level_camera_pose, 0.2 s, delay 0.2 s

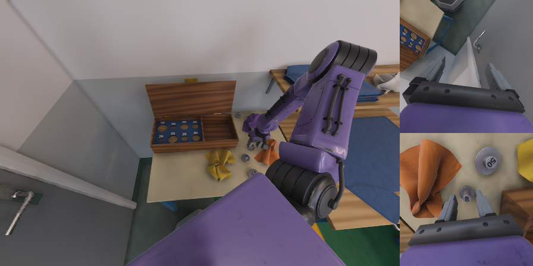R 318 694 408, 0 100 -1, -100 0 -9, 45. L -519 124 103, 0 100 0, -85 0 -52, 94. Base. Head -31 54. Camera 740, 0 81 58, 100 0 0
R580674352500600499400500491045 L370531276500600500415500448094 B500500500 E500500

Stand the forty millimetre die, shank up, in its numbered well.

R580678352500600500400500491045
